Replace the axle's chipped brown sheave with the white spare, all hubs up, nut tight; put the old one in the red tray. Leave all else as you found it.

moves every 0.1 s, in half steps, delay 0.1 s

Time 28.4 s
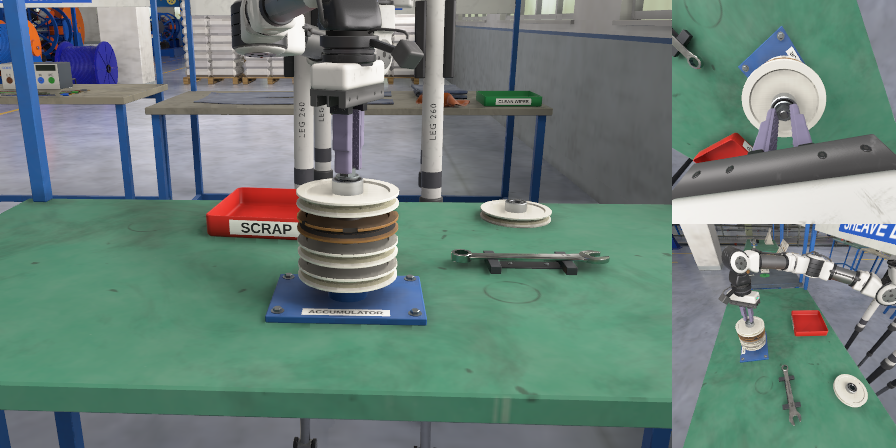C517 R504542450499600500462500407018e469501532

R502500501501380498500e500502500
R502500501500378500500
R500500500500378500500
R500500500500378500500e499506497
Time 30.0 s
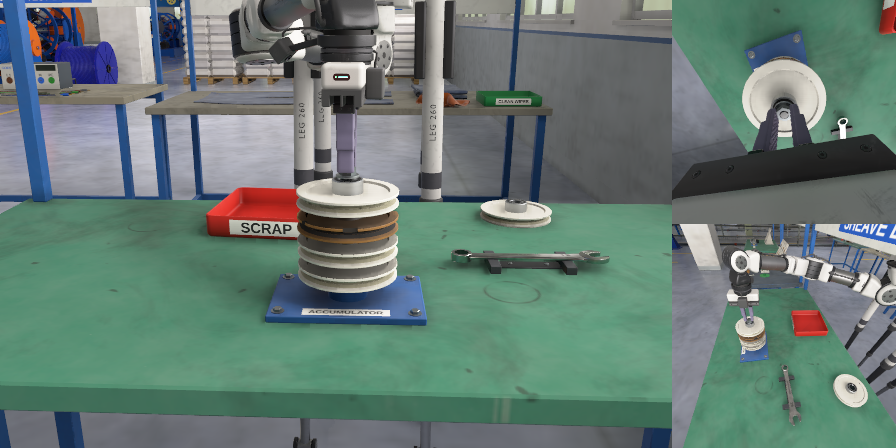C517 R504542450500600500501500600018e469504531

R506500501502378501500
R505500503502378501500e503498499
R505500503501378498500
R503500502503384499500
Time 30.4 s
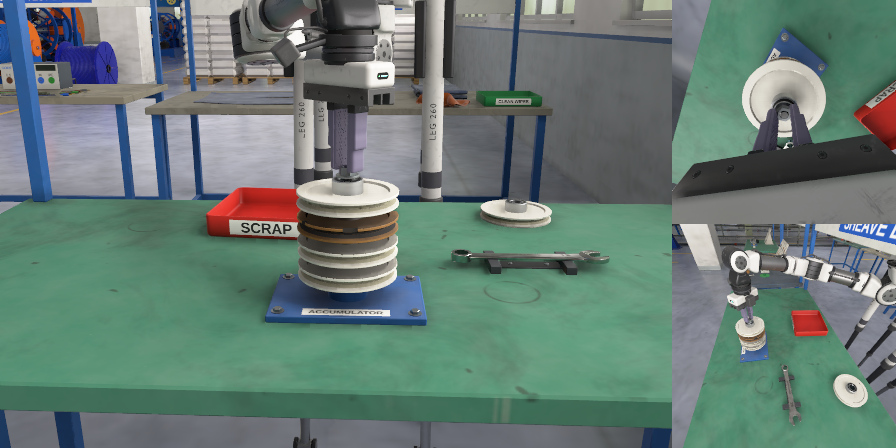C517 R504542450499600499423500564018e469504531

R503500502503398499513e503496499
R503500502501436498500
hold
R502500504503496499500
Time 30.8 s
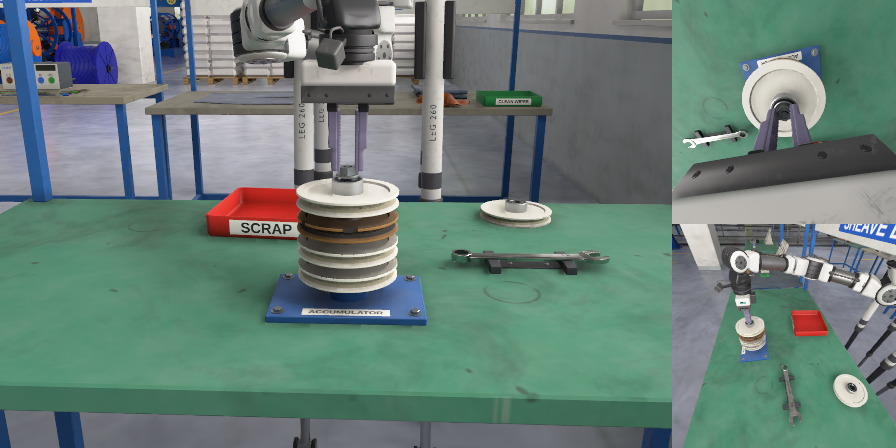C517 R504542450500600499400500499019e469504531

R499500502502508501500
R500500500500542500500
R500500500500582500500
R500500500500608500500e499498502
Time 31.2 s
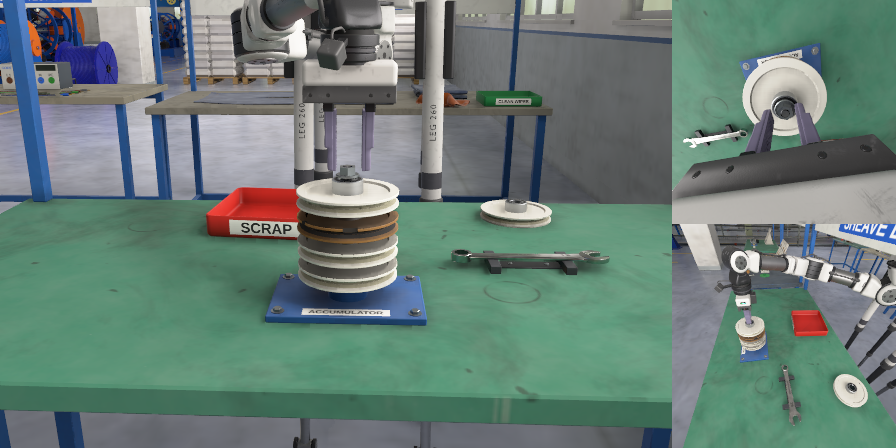C517 R504542450500600500400500509031e469504531

R500500500500618500500
R500500500500622500500e499496502
R500502500500622500500
R498500499500622500500
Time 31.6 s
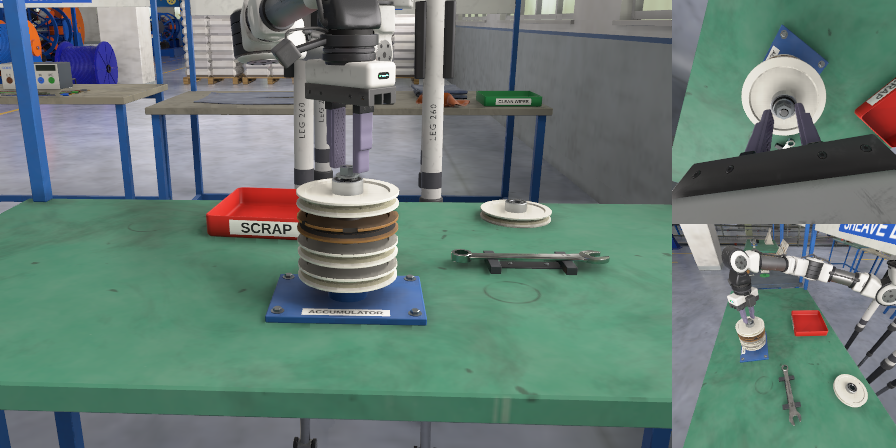C517 R504542451500600500440500580031e469504531

R500500500500622500500e500496500
R500500500500622500500
R500498500500622500500e500494500
R500500500500622500500
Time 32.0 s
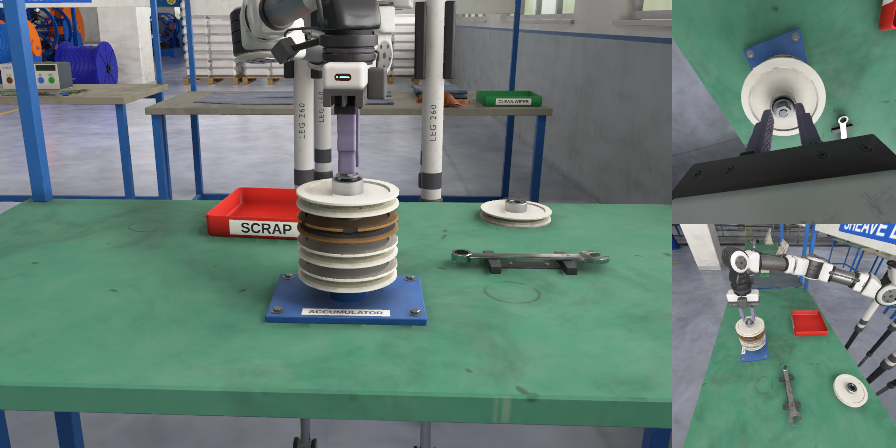C517 R504542450500600500524500597031e469503531

R500500500500622500500e500494500
R500502500500622500500
R500500500500624500500
R500500500500622500500e500496500
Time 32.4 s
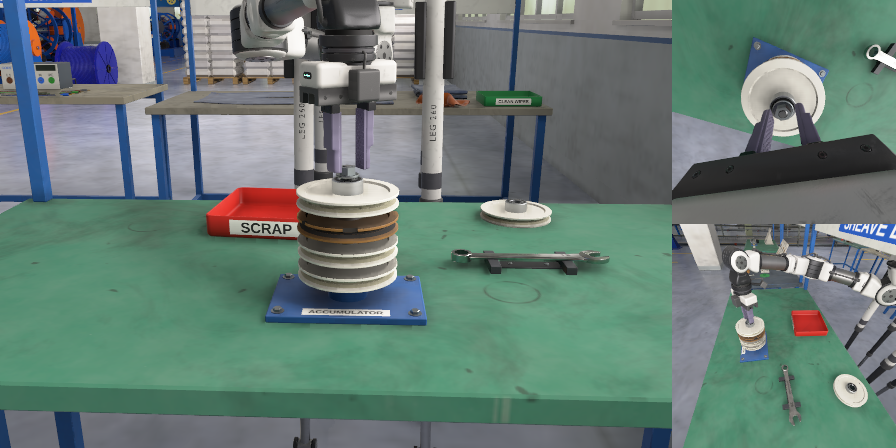C517 R504542450500600500591500542031e469503532

R500500500500622500500
R500498500500622500500e500494500
R500500500500622500500
R500500500500622500500e502492501
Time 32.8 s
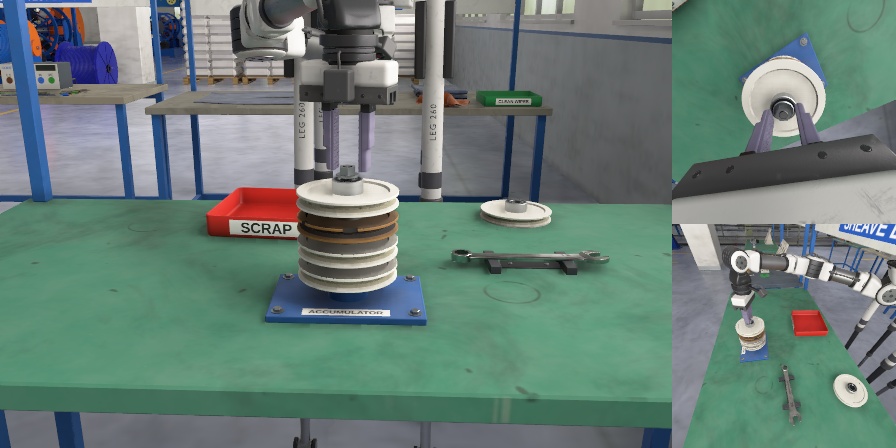C517 R504542450500600500589500455031e469502531

R500502500500622500500
R500500500500622500500e499496502
R500498500500622500500
R500500500500616500500e499496502
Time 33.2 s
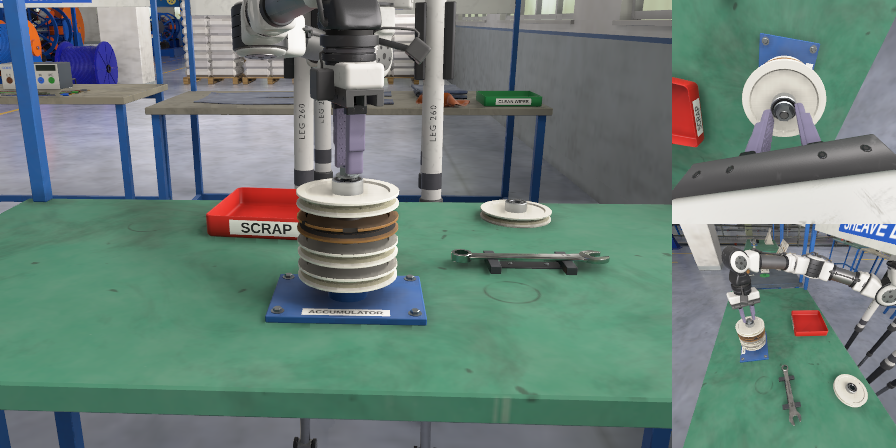C517 R504542450500600500521500402031e469501532

R500500500500602500469
R500500500500562500500
R500500500500524500500
hold
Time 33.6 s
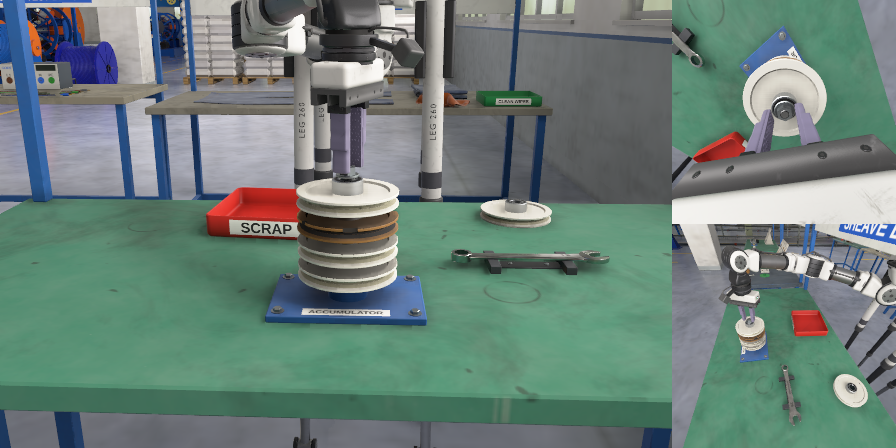C517 R504542450500600500454500411025e469501532

hold
hold
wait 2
R501500503500456500500e499496502
R501500503500412500500
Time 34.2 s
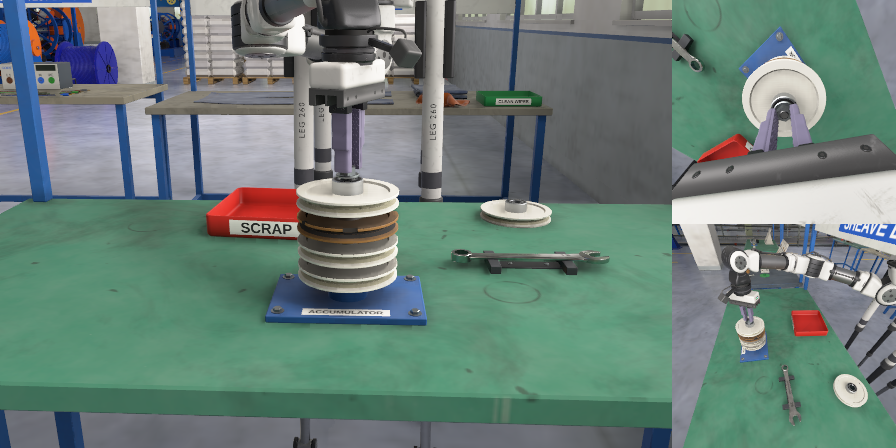C517 R504542450500600500452500412018e469501532

R502500501500388500500
R502500501500380500500e500500500
R500500500500378500500
R500500500500378500500
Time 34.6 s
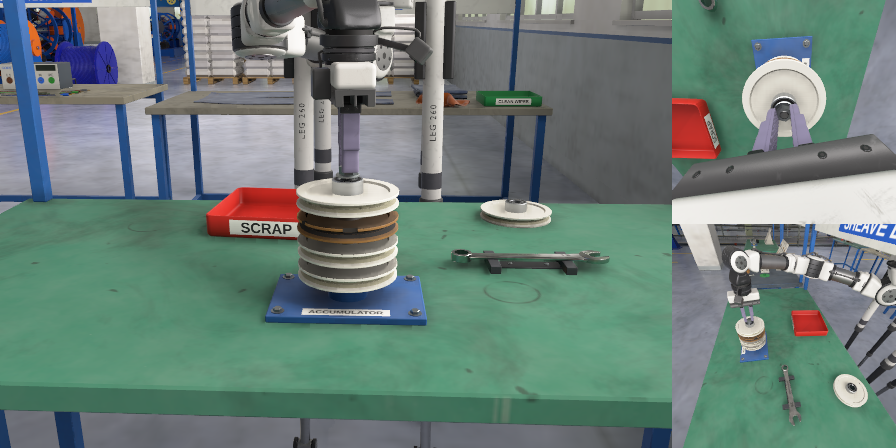C517 R504542450500600500523500403018e469501532

R500500500500378500500e498504499
R501500498500378500500
R501500498500378500500e500502500
R501500498500378500500
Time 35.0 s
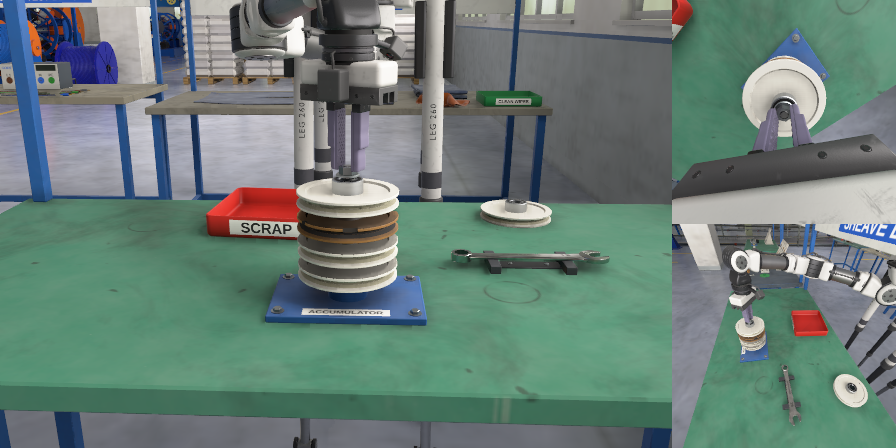C517 R504542451500600500590500457018e469502532

R503500499500378500500e501502498
R503500499500376500500
R503500499500376500500e503496499
R503500499500378500500
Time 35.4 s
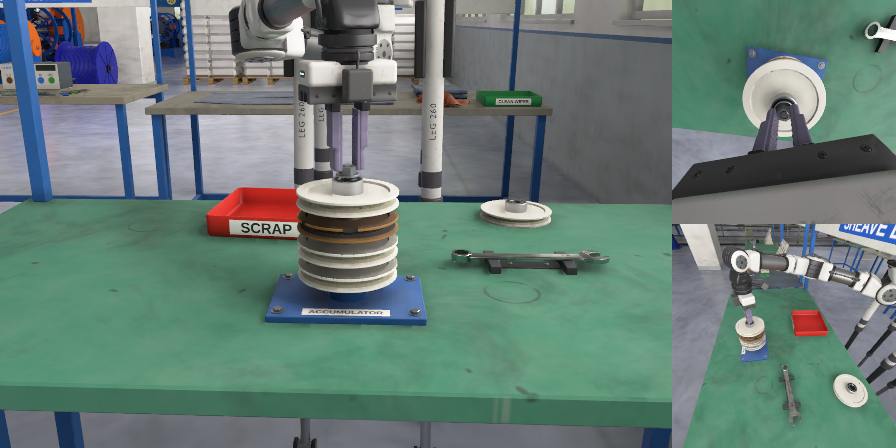C517 R504542451500600500590500543018e468503531

R503500499500378500500
R504500500500378500500e502500497
R504500500500376500500
R504500500500376500500
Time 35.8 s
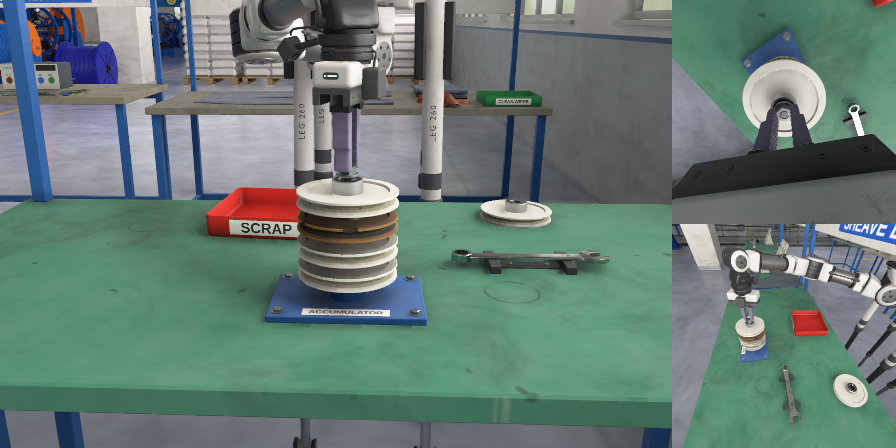C517 R504542450500600500523500597018e469503531

R504500500503378499500e504502498
R506500501503378499500
R506500501500376500500e500500500
R505500503501378498500
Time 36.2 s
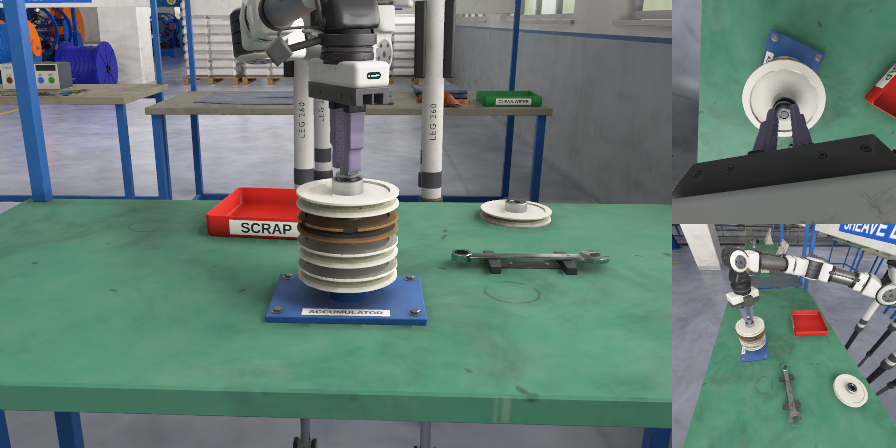C517 R504542450500600500439500579018e469504531

R503500502501384498500e500500500
R503500502501398498513
R503500502500436500500
hold
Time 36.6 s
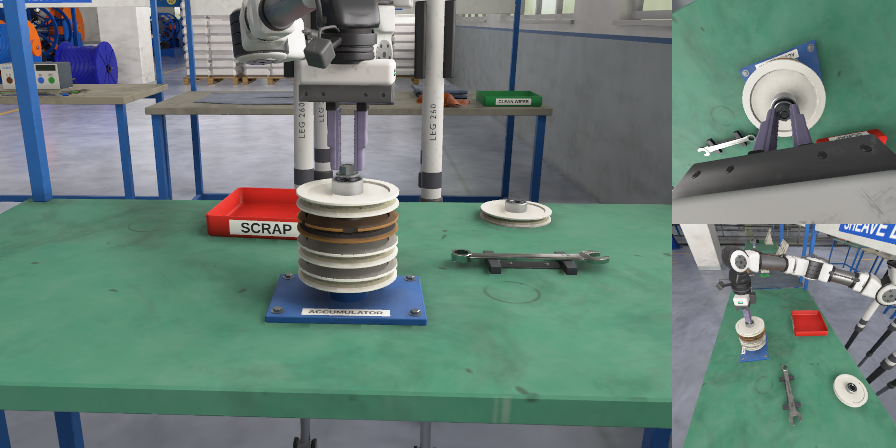C517 R504541450500600499400500508018e469504531

hold
hold
hold
R500500500501508498500
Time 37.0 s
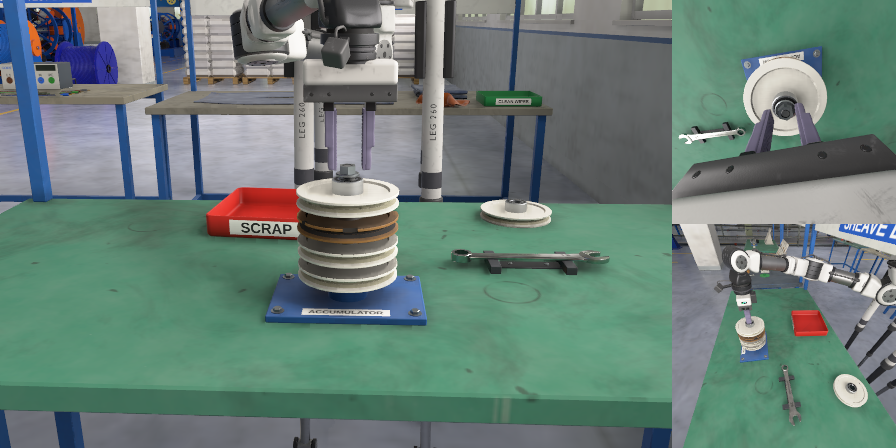C517 R504541450500600499400500497031e469504531

R500500500500542500500
R500500500500582500500e500496500
R500500500500608500500
R499498502500618500500e500492500
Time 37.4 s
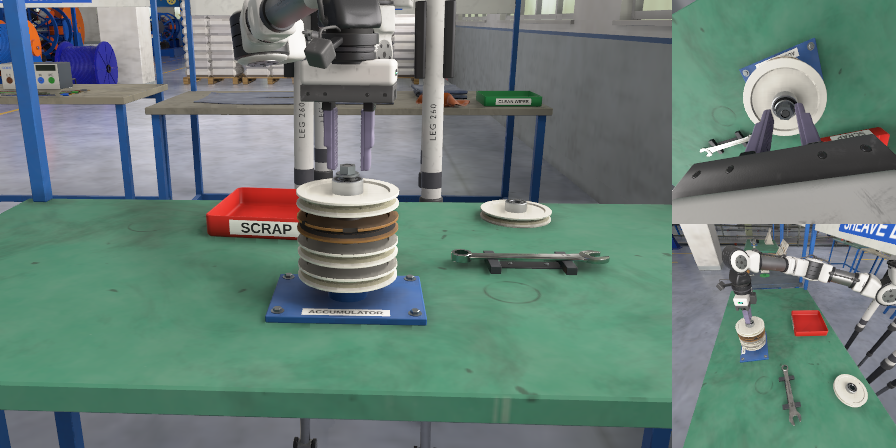C517 R504542450500600500404500527031e469504531

R500500500500622500500
R500500500500622500500
R500502500500622500500e501498498
R500500500500622500500
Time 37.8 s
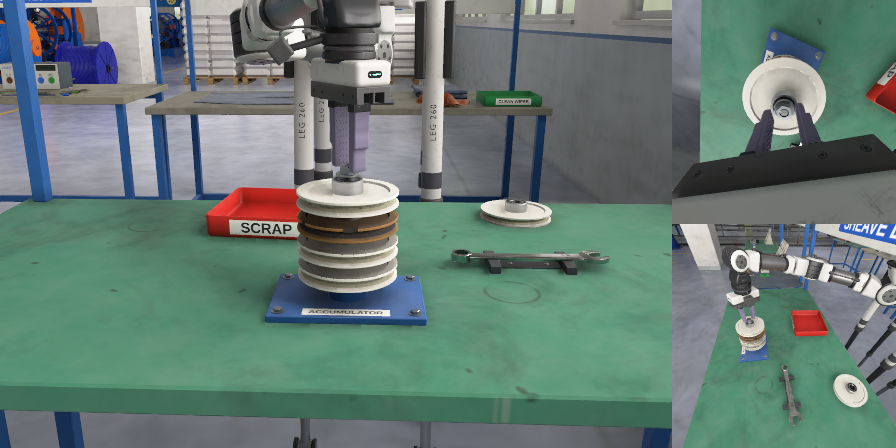C517 R504541450500600500459500591031e469504531

R500498500500622500500e502492501
R500500500501622498500
R500500500500622500500
R500500500500622500500e500494500
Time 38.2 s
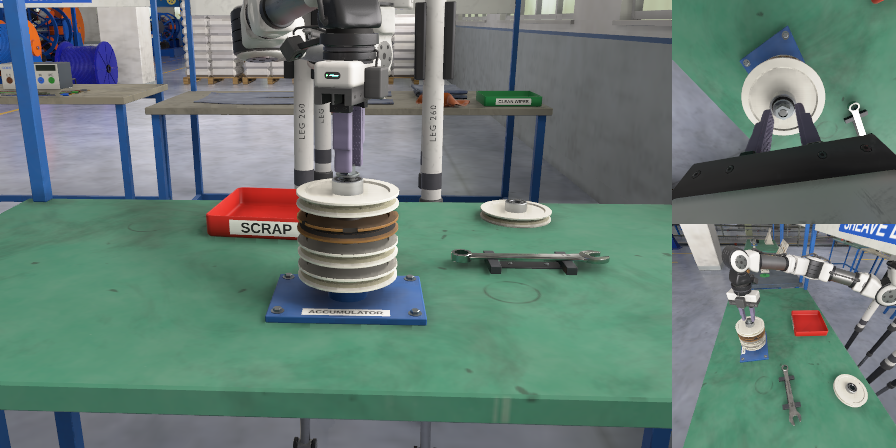C517 R504541450500600500546500589031e469503531

R500500500500622500500
R497500501500622500500
R500500500500622500500e499496502
R500500500500622500500
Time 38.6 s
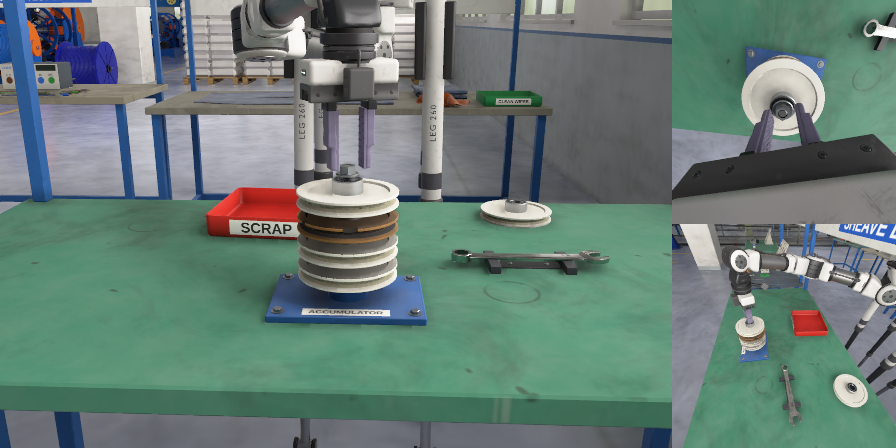C517 R504541450500600500598500520031e469503531

R500500500500622500500e499494502
R500502500500622500500
R500500500500622500500e499496502
R502500501500622500500
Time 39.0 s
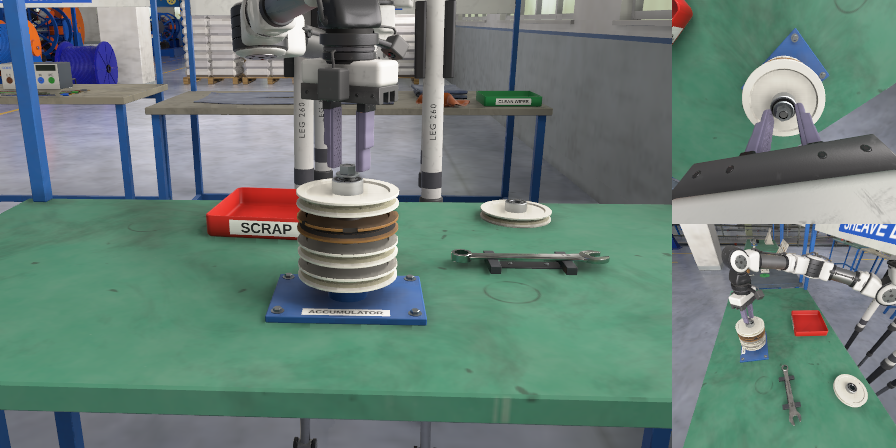C517 R504541450500600500577500437031e469502531

R500498500500622500500e501492503
R500500500498622499500
R498500499500616500500
R500500500500602500469e500496500
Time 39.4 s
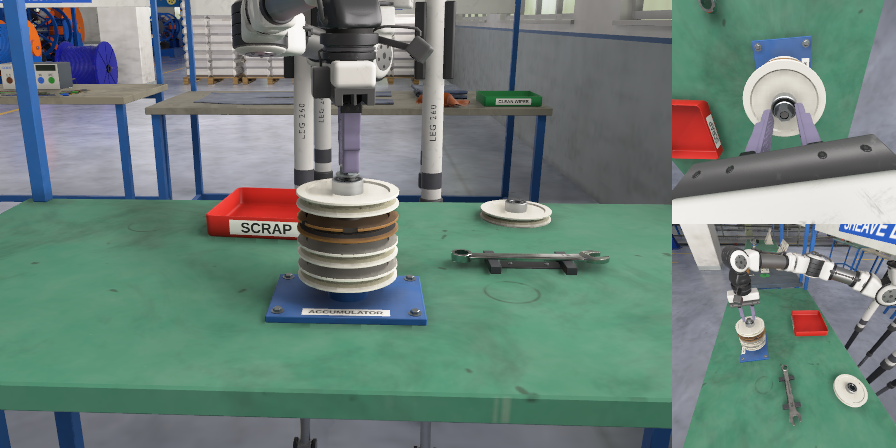C517 R504541450500600500499500400031e469501532

R502500501500562500500
R500500500500524500500
hold
hold
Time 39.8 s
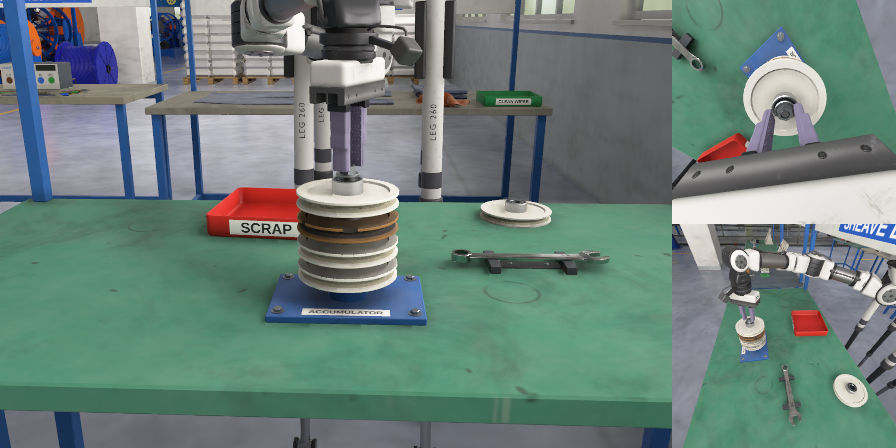C517 R504541450500600500452500412021e469501532

hold
hold
hold
R502500501500456500500
R502500501500412500500e499500502
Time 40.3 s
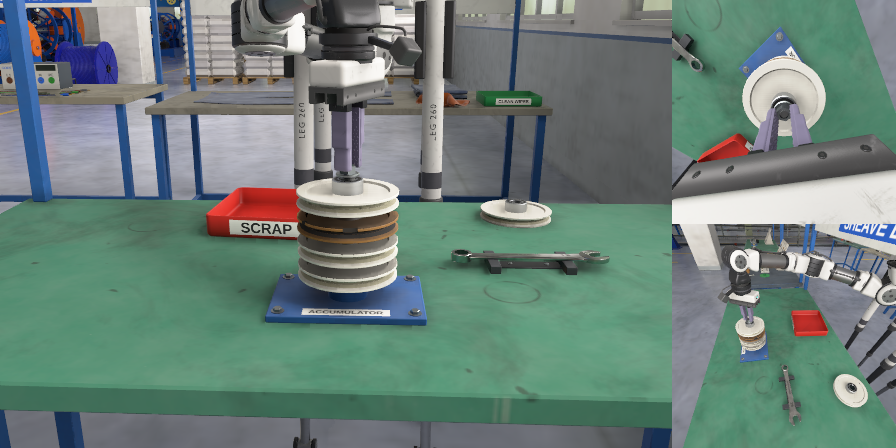C517 R504541450500600500455500411018e469500532

R502500501500390500500
R502500501500382500500
R502500501500378500500e498506499
R502500501500378500500
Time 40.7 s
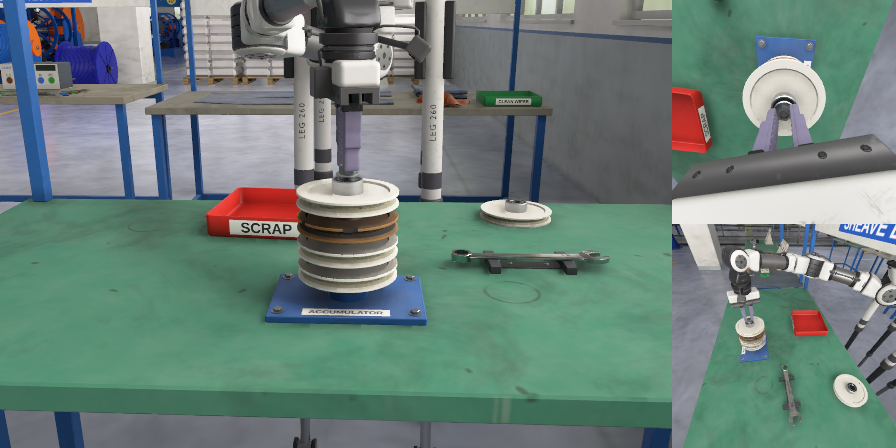C517 R504541450500600500533500406018e469502532

R502500501500378500500e500500500
R503500499500378500500
R503500499500376500500e501504498
R503500499500376500500
